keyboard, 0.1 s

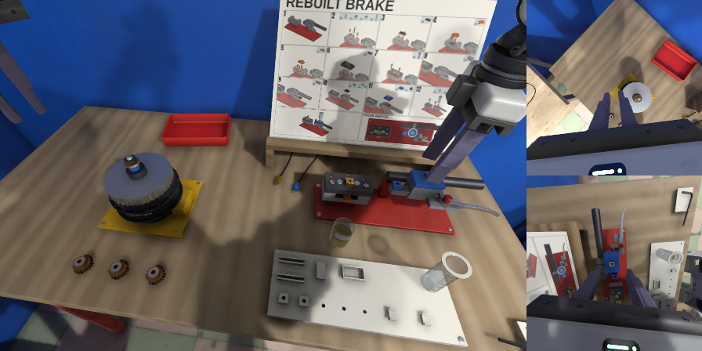R 319 328 324, -4 100 -1, -35 -3 -94, 56. L -342 196 307, -18 97 19, 71 -1 71, 20. Base. Head 0 48. Camera 482, 0 74 67, 100 0 0

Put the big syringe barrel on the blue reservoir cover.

R> a6 r2 s1 k1 e8 j2
